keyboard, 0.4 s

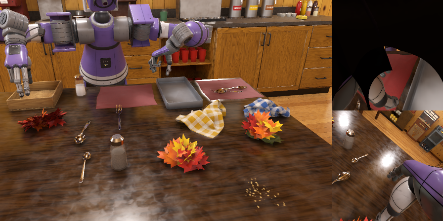R -468 308 817, 0 100 0, 30 0 -95, 96, tips 15 -12 123, 23 106 124, 6 106 125, -10 40 66. L -25 372 1187, -6 100 5, 86 8 -51, 57, tips 15 -12 124, 24 -85 126, 6 -83 125, -10 -40 66. Base. Camera 1258, 0 44 90, 100 0 0

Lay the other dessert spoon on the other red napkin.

L> a50 f2 s71 q7 l1 x1 thumb 0 4 0 index 0 1 0 middle 0 -1 1 ring 0 0 1
